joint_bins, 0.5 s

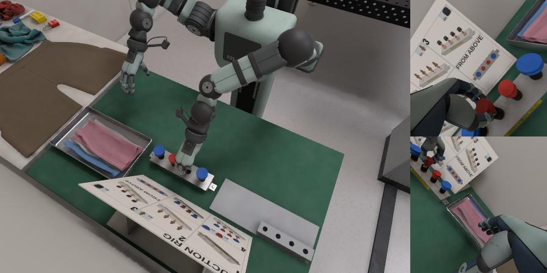R joints 156 56 56 130 72 -7 -21, 430 -248 176, -1 0 -100, 100 1 -1, 81, tips 12 -11 103, 18 88 105, 4 90 105, -11 90 102. L joints 133 2 44 91 45 -5 0, 581 38 88, 0 0 -100, -100 -3 0, 23, tips 13 -20 105, 20 -56 105, 5 -56 105, -9 -36 47. Torso joints 617. Base. Camera 832 267 802, -45 -27 -85, -51 86 -1

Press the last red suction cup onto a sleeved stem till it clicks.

128 128 128 128 128 128 128 255 128 128 128 128 128 128 128 128 128 128 128 128 128 129 128 129 128 128 128 24 128 128 128 128 128 128 128 128 128 128 128 128 128 128 128 128
